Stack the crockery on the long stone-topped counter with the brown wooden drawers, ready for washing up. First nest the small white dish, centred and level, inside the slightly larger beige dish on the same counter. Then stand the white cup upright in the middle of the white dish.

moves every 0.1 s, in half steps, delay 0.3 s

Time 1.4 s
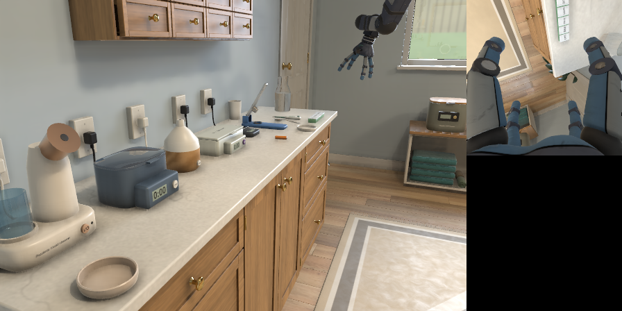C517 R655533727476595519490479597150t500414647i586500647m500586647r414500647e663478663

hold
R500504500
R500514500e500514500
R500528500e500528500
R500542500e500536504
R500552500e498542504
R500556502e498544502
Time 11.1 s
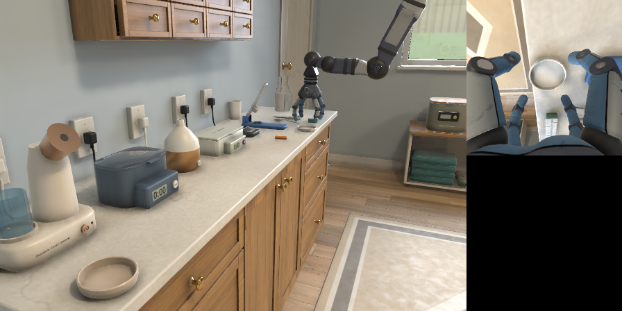C517 R583577658499600501469499595105t500439646i560500646m500560646r440500646e644521627

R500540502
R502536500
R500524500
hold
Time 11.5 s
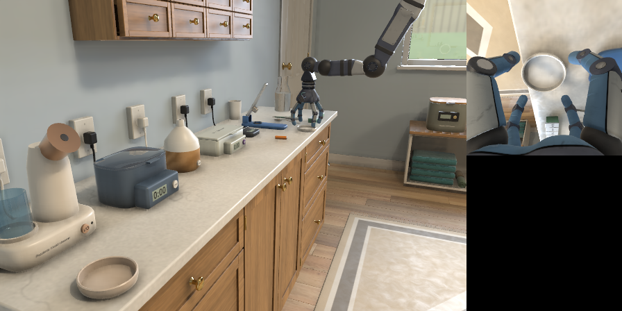C517 R583584662500600500472500596106t500439646i561500646m500561646r440500646e642520630

hold
hold
hold
R502502498t500504500i496500500m500496500r504500500
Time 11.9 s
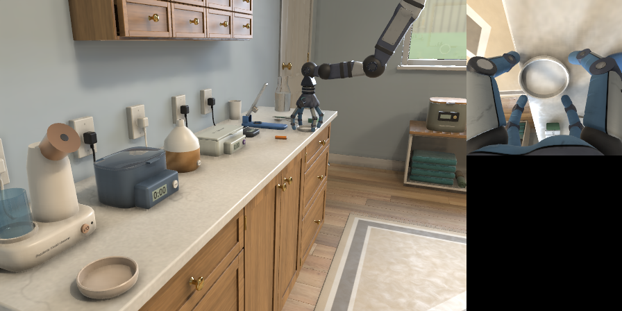C517 R583588662500600500472500596106t500439646i561500646m500561646r440500646e642520630

Rt500506500i495500500m500494500r505500500
R502502500t500501500i499500500m500499500r502500500
Rt500504500i494500500m500494500r506500500
Rt500501500i498500500m500498500r502500500
Rt500501500i497500500m500496500r504500500
Rt500501500
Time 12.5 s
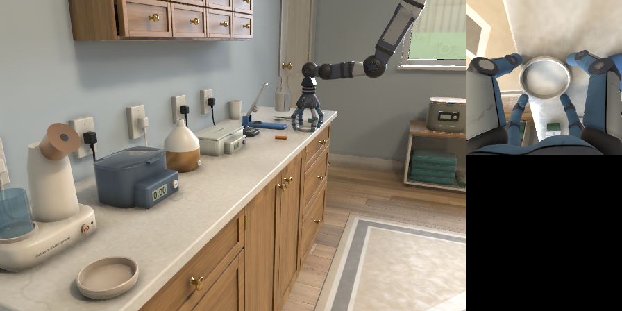C517 R583588662500600500472500596098t500443646i557500646m500557646r443500646e642520630

Rt500505500i495500500m500495500r505500500
R498498500t500508500i495500500m500495500r505500500
Rt500505500i495500500m500495500r505500500
Rt500505500i495500500m500495500r505500500
Rt500502500i497500500m500497500r503500500
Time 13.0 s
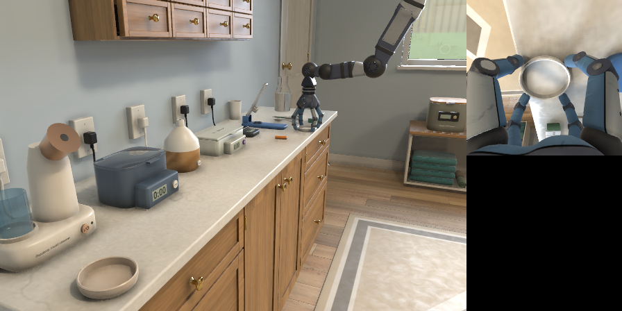C517 R583588662500600500472500596089t500447646i552500646m500552646r449500646e642520630

Rt500505499i492500499m500492499r508500499
Rt500509498i487500498m500487498r513500498
Ri486500498m500486498r514500498
Rt500509499
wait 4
R500486500
R500470500
R500460500
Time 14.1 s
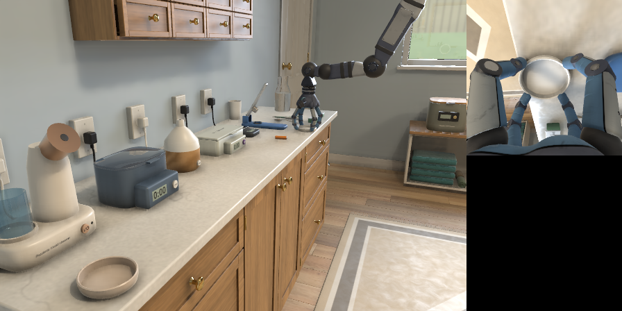C517 R583588662500600500472500596082t500451646i549500646m500549646r451500646e642520630

R500460500
R500474500
R500490500
hold
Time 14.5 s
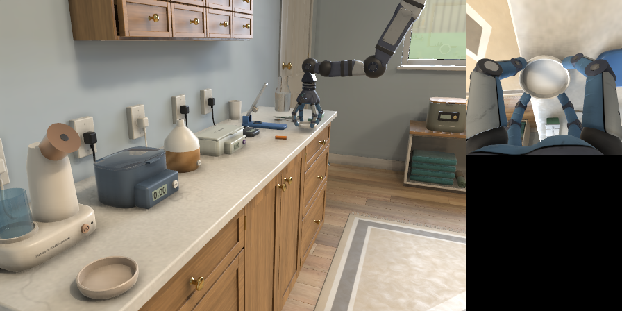C517 R583583662500600500472500596082t500451646i549500646m500549646r451500646e642520630

hold
R498486472500492500500
R499474440502484502500
R500472414503478506500
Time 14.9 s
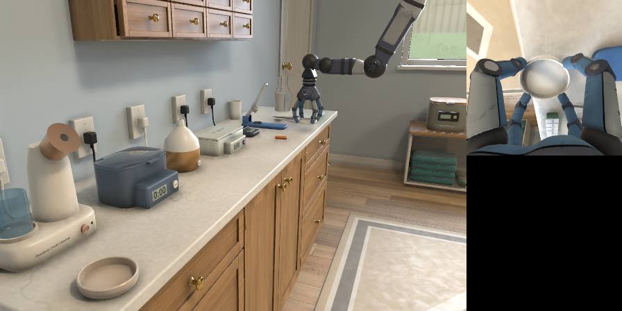C517 R583579662500600500472500596082t500451646i549500646m500549646r451500646e642520630

R501474402503472508500
R499476394501470510500
R498478391501468510500
R498478391501466512500
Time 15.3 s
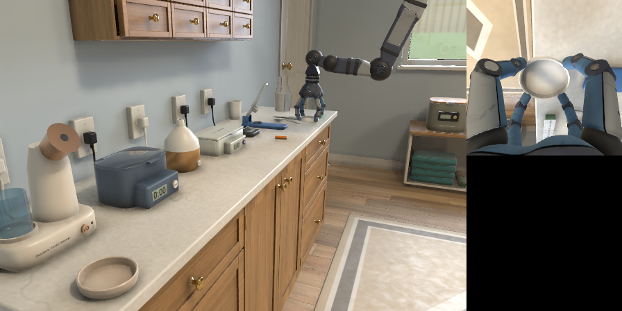C517 R583574648496600502460497592082t500451646i549500646m500549646r451500646e646522625

R496478391501466514500
R495480393501466514500
R495480393499466514500
R495480393497466516500
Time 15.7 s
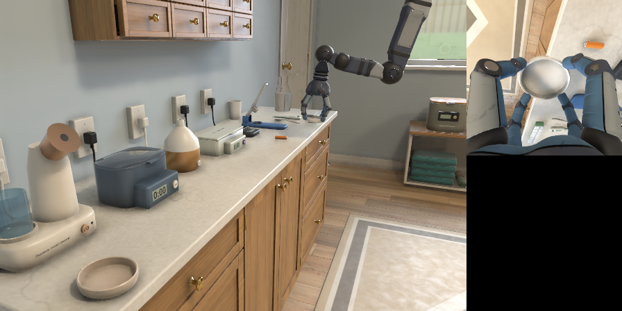C517 R583569625487599502440491579082t500451646i549500646m500549646r451500646e654525617

R493480393497466516500
R494482391497466516500
R494482391495466516500
R494482391493468513500
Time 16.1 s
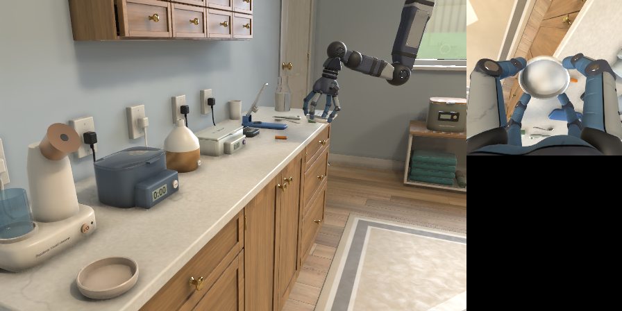C517 R582565602476597498423483562082t500451646i549500646m500549646r451500646e659526612

R492480391493470513500
R492480391493472513500
R491482393493474511500
R490480391493474511500
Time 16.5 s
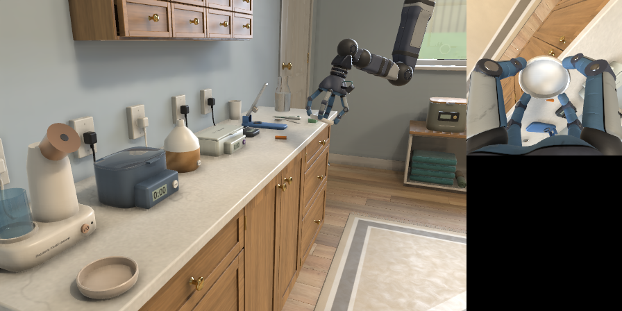C517 R580561578468594488413476542082t500451646i549500646m500549646r451500646e659526609

R490480391493476509500
R493484401493480507500
R493486415495484506500
R498490450498490504500
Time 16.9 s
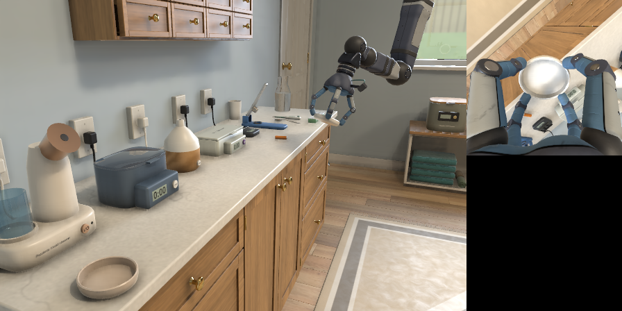C517 R579556555463590478408469526082t500451646i549500646m500549646r451500646e655525603

R500496480498496502500
hold
R500500498
hold
